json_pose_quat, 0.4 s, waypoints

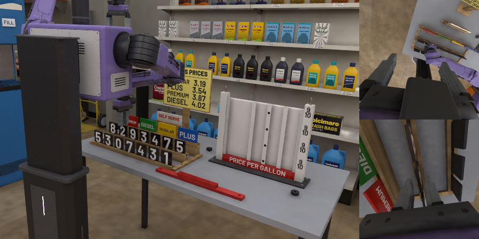R 428 86 110, 0 0 -100, -98 18 0, 26. L 530 180 564, 0 0 -100, 0 -100 0, 94. Base. Camera -872 -810 558, 88 39 -26, 42 -91 4
{"right": {"position": [0.428, 0.086, 0.110], "rotation": [0.001, 0.638, -0.770, -0.001], "gripper": 0.026}, "left": {"position": [0.530, 0.180, 0.564], "rotation": [0.000, -1.000, 0.000, 0.000], "gripper": 0.094}, "base": [0.000, 0.000, 0.000]}

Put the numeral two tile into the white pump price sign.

{"right": {"position": [0.428, 0.085, 0.096], "rotation": [-0.001, 0.638, -0.770, -0.001]}, "base": [0.000, 0.000, 0.001]}
